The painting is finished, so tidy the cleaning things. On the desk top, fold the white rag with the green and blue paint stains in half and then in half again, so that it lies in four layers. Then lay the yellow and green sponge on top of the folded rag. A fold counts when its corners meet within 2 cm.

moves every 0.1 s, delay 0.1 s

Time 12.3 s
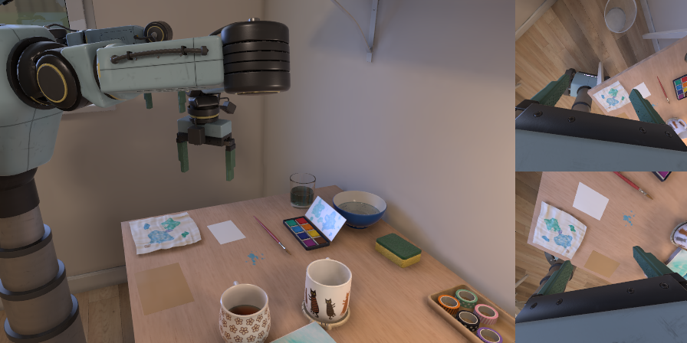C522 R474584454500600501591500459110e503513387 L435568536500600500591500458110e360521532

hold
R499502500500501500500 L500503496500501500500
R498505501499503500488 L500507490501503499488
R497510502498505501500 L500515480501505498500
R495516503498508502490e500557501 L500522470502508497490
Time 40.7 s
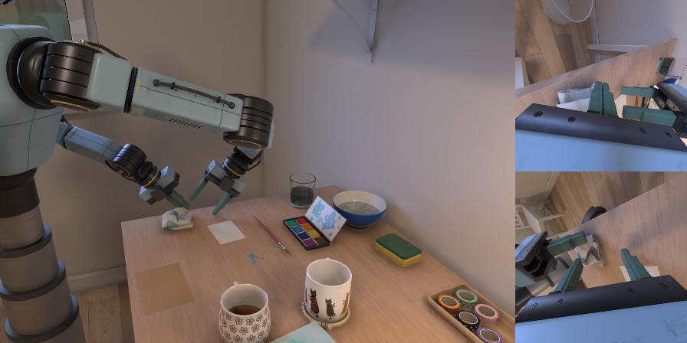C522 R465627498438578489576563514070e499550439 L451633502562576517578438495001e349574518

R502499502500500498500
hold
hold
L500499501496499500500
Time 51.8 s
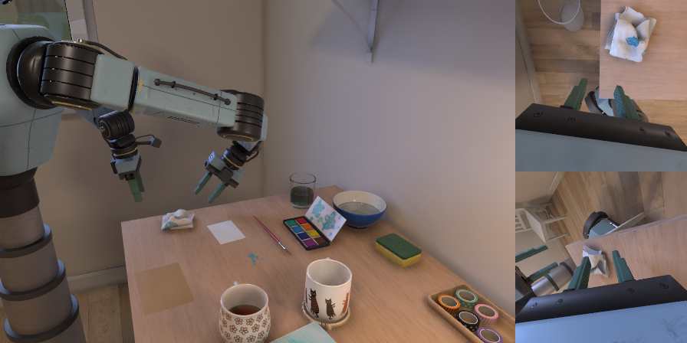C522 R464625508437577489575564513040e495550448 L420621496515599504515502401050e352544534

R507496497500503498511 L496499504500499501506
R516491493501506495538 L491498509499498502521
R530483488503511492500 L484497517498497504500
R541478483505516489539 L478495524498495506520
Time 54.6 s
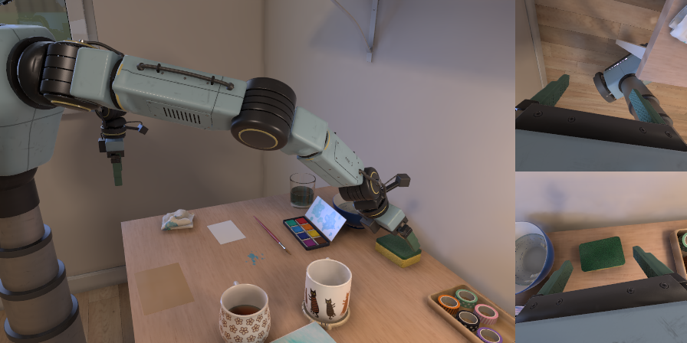C522 R590623448557576531547500412110e506536401 L398616518496600498530499405110e333536542

R501500499
hold
hold
R500504501500501500500
R501509503500502500500
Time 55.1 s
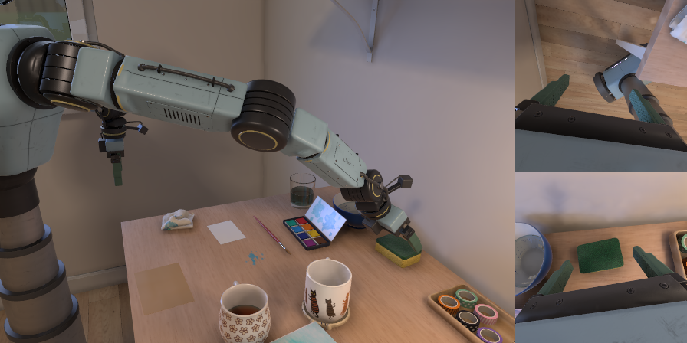C522 R590623447557576530547500412110e506537402 L398616518496600498530499405110e333536542

R502515505500503500500
R505519506500503500500
R506520506500502500500
R507518505
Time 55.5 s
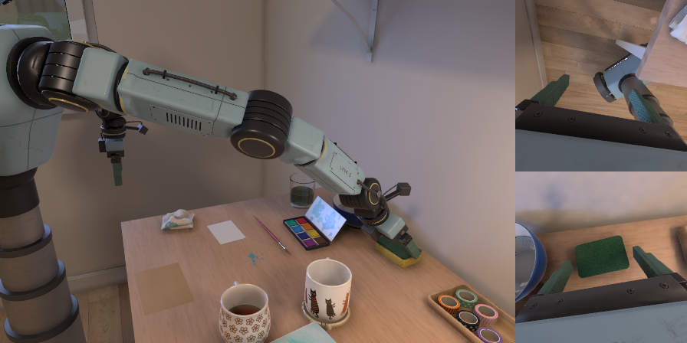C522 R592630450558576528544500410110e505543408 L398616518496600498530499405110e333536542

R506514503500501500500
R504510501
R502505500
hold
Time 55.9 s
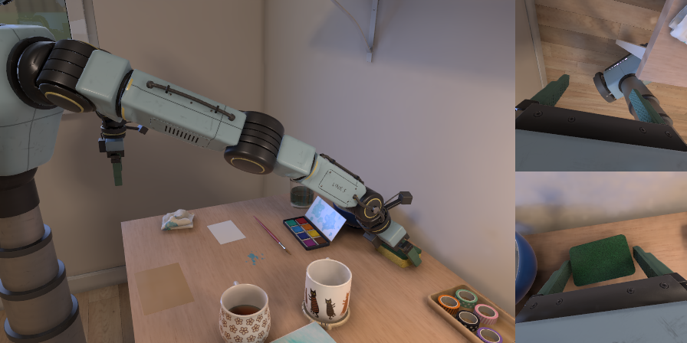C522 R594635451558576528543500410110e502554416 L398616518496600498530499405110e333536542

R500501501
R500500501500500500467
hold
hold
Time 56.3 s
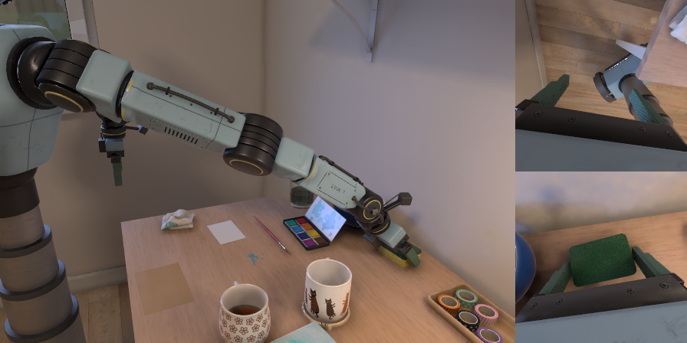C522 R594635451558576528543500410092e502554416 L398616518496600498530499405110e333536542

hold
hold
R500501501
R500499501
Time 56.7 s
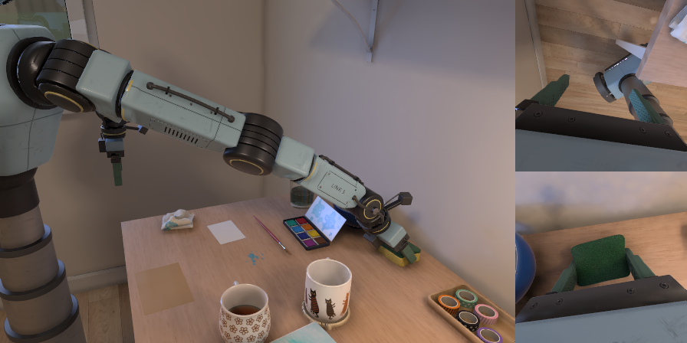C522 R594635451559576528543500410078e502554416 L398616518496600498530499405110e333536542

R499493500
R498485499
R495475497
R493471496 L500500500
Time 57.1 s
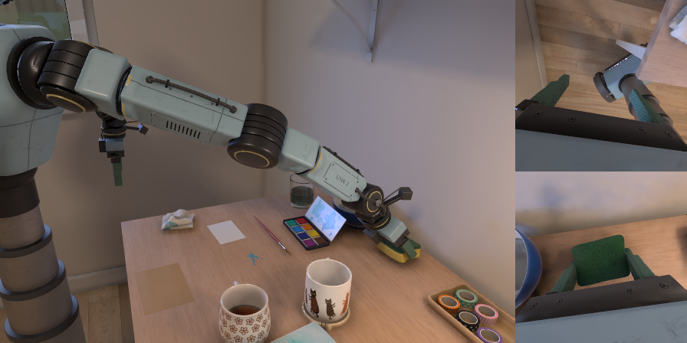C522 R593631451558576527543500410078e503549413 L398616518496600498530499405110e333536542

R493476495
R495484497
R498492499
hold
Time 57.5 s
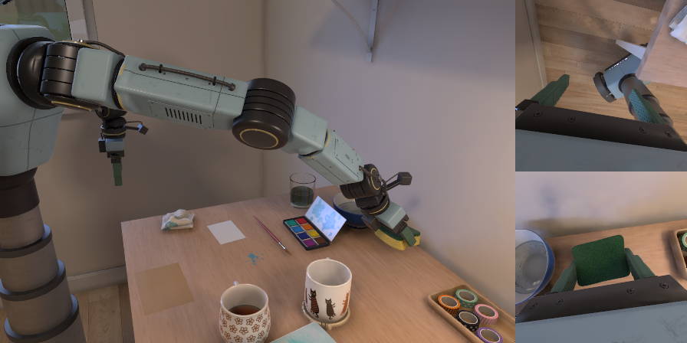C522 R591622449558577528543500410078e506536404 L398616518496600498530499405110e333536542

hold
hold
R493495502
R485490505
R473483508
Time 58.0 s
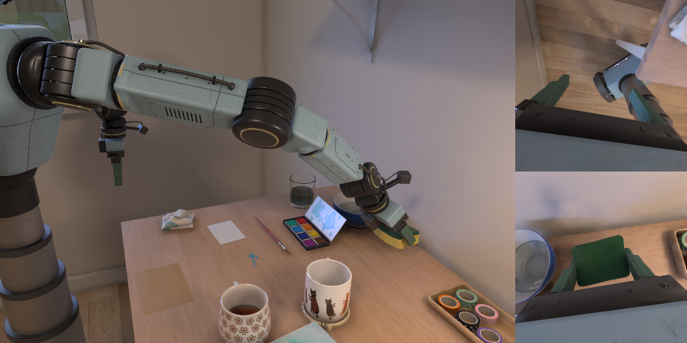C522 R589620450558577528543500410078e506534401 L398616518496600497530499405110e333536542

R463479512500501500500
R454479515500502500500
R448484517500503499500
R445491518500505499500
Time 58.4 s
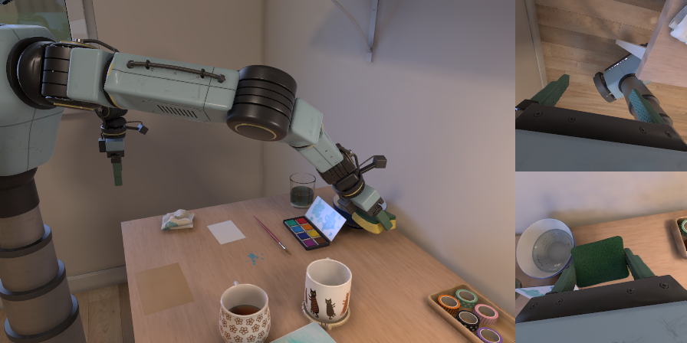C522 R571612455559577526541500409078e504528389 L398616518496600498530499405110e333536542

R443497518501506500500
R442500518501507500500
R442501517500507500500
R442501518500506501500
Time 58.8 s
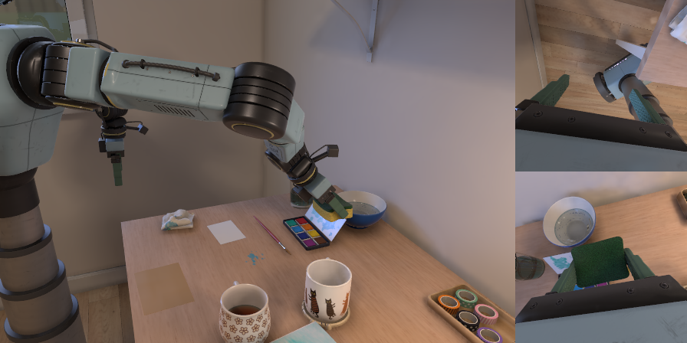C522 R550610462561576522534500406078e504528389 L398616518496600498530499405110e333536542

R442501518500506501500e506506525
R442502517500505500500e506507532
R443502518500504499500
R442505518
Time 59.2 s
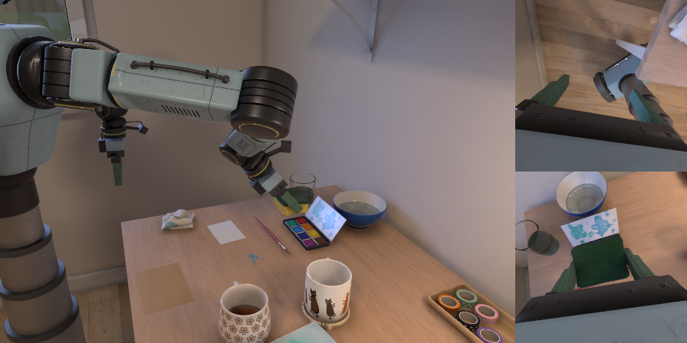C522 R524611470562576517525500403078e506531399 L398616518496600498530499405110e333536542

R442507518500501501500
R442507518
R442507518e492521551
R442507519500500500500e487523554
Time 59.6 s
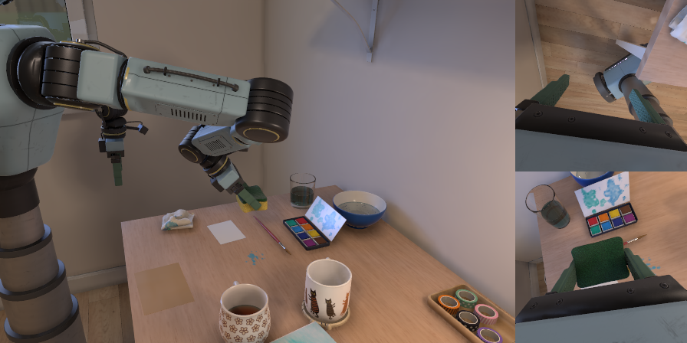C522 R499613478563577515523500403078e506539417 L398616518496600498530499405110e333536542

R442507519e481525554
R442507518e475527552
R443507518e470528548
R448509516e468525542
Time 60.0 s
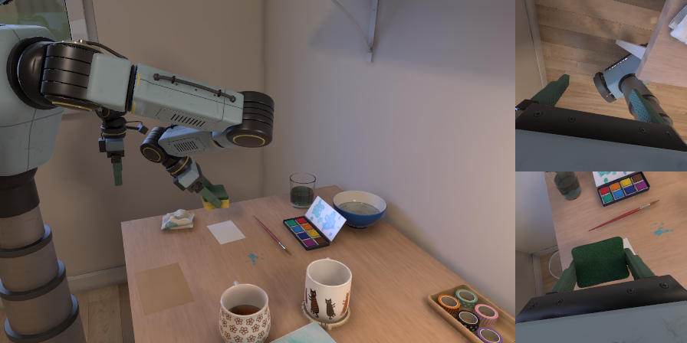C522 R474616486563576515523500403078e498550440 L398616518496600498530499405110e333536542

R455510514e469522534
R468509510e476516523
R480507506e485510513
R491504503
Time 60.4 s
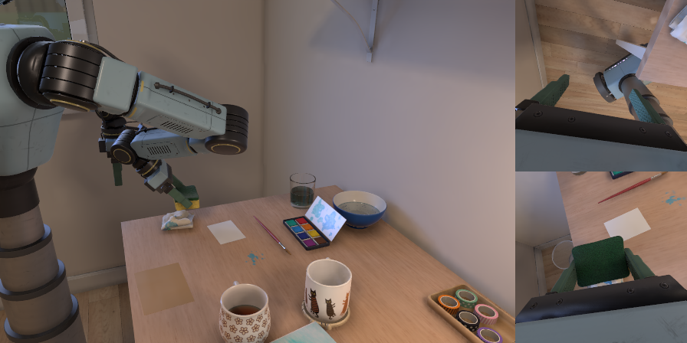C522 R455620492563576514523499403078e486559455 L398616518496600498530499405110e333536542

hold
hold
hold
hold
R500505499
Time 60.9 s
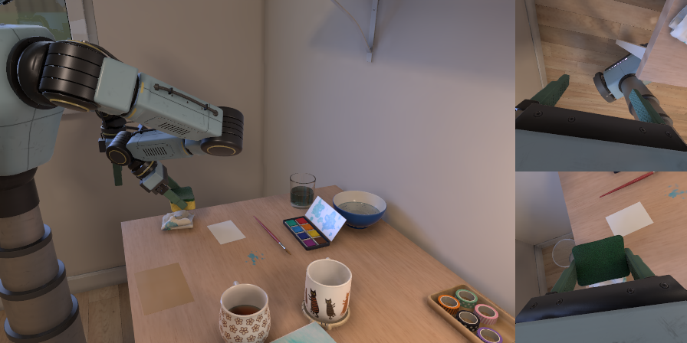C522 R453621493563577514523499403078e484561457 L398616518496600498530499405110e333536542

R499510498
R498516498
R498520498
R499519498
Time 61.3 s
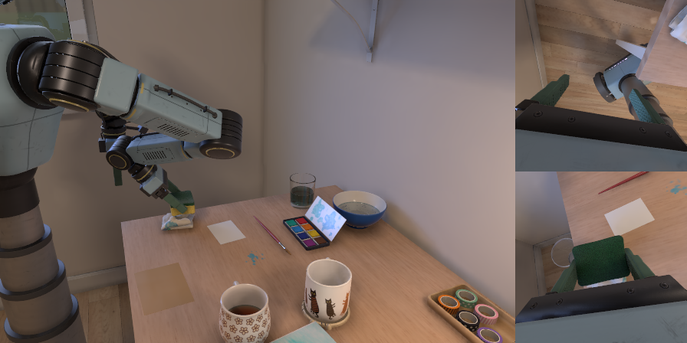C522 R452625493563577514523499403078e483563456 L398616518496600498530499405110e333536542

R499516499
R499511500
R500507500
R500504500e500499502
